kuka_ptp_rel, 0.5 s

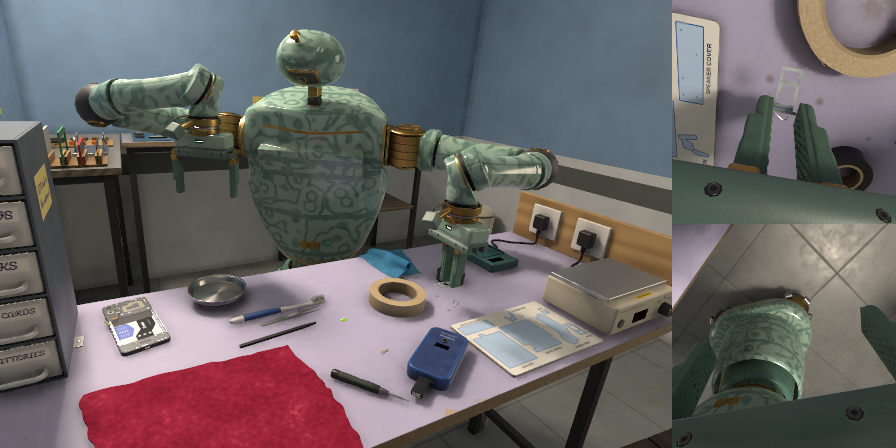R joints 128 50 -83 130 -109 122 -140, 411 -184 176, 0 -1 -100, 1 -100 1, 110. L joints 103 72 -79 118 -129 115 -49, 486 341 63, 1 0 -100, -84 -54 -1, 18. Torso joints 142. Base. Camera 1220 203 419, -93 -12 -34, -14 99 5

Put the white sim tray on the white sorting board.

L: PTP_REL {A1 -3.58, A2 8.47, A3 3.55, A4 -11.52, A5 -0.26, A6 -0.60, A7 21.86}
L: GRIP(16.5)
